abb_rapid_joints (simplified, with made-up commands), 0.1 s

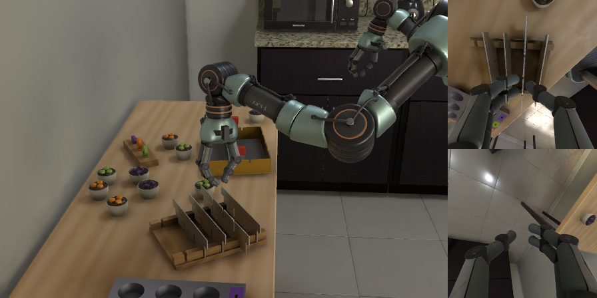R joints 21 24 107 34 -110 -50, 535 -310 159, 26 14 -96, 45 86 24, 19, tips 0 -19 146, 12 18 147, -12 17 147. L joints 19 51 86 43 -110 59, 453 559 139, -8 12 -99, -43 -90 -7, 10, tips 0 14 146, 12 -13 146, -12 -13 147. Torso joints 793. Base. Camera -289 1441 756, 57 -70 -43, -78 -63 -2
T_ROB_R: MoveAbsJ [20.9,24.2,106.9,34.3,-109.9,-49.9], v10, fine, tool0;
T_ROB_R: g_MoveTo 19.4;
T_ROB_R: Set_thumb [0.0,-18.8,145.5];
T_ROB_R: Set_index [11.5,18.0,146.5];
T_ROB_R: Set_middle [-11.5,17.4,146.5];
T_ROB_L: MoveAbsJ [18.7,51.4,85.8,42.7,-110.1,58.7], v10, fine, tool0;
T_ROB_L: g_MoveTo 10.1;
T_ROB_L: Set_thumb [0.0,14.2,145.7];
T_ROB_L: Set_index [11.5,-13.2,146.5];
T_ROB_L: Set_middle [-11.5,-12.8,146.5];
Set_torso [793.2];
Set_base [0.0,0.0,0.0];

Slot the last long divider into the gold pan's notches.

T_ROB_R: g_MoveTo 19.6;
T_ROB_R: Set_thumb [0.0,-18.4,145.7];
T_ROB_R: Set_index [11.5,17.2,146.4];
T_ROB_R: Set_middle [-11.5,17.5,146.5];
T_ROB_L: MoveAbsJ [16.4,52.4,85.8,43.9,-107.8,59.0], v100, fine, tool0;
T_ROB_L: Set_thumb [0.0,14.0,145.7];
T_ROB_L: Set_index [11.5,-13.0,146.4];
T_ROB_L: Set_middle [-11.5,-12.9,146.5];
